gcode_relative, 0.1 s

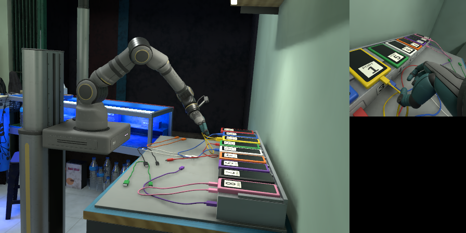R 544 122 945, 49 13 -86, 18 -98 -5, 12, tips 15 22 91, 15 56 92, 5 37 62. Base. Camera 618 -1252 1250, -16 97 -17, 98 17 6

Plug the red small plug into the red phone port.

G91 G1 X-3.8 Y-4.5 Z0.1 A-0.2 B-0.1 C7.0 S11.5
